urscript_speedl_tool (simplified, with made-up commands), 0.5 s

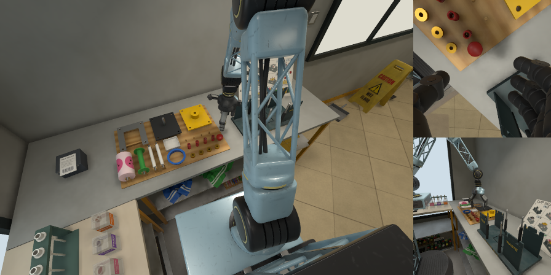R 103 707 659, -1 100 2, 30 -2 95, 94, tips 0 -62 176, 30 54 178, 0 55 178, -30 56 178. Base. Head -19 53. Camera 888, 0 80 60, 100 0 0

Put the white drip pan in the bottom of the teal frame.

speedl(in_tool([0.150, -0.085, 0.033, 0.00, -0.01, 0.48]), a=5)
rq_move(106)
set_thumb([0.000, 0.009, 0.000])
set_index([0.000, 0.001, 0.001])
set_middle([0.000, 0.001, 0.001])
set_ring([0.000, 0.000, 0.000])
set_base([0.000, 0.000, 0.000])
set_head([0.00, 0.00])
